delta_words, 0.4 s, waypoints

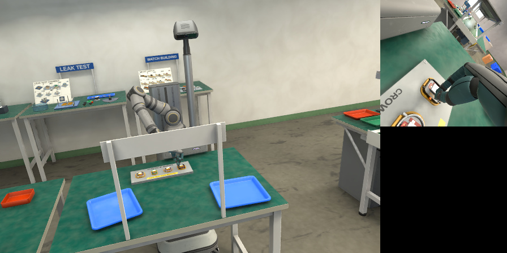R -129 729 1421, 0 100 0, 97 0 23, 0, tips 12 35 104, 14 43 105, 6 38 52. Base. Camera 777, -3 34 94, 100 9 0

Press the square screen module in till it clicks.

R right 16 down 19 away 5 tipaway 0t501503499i500497499m500499502 B500500500
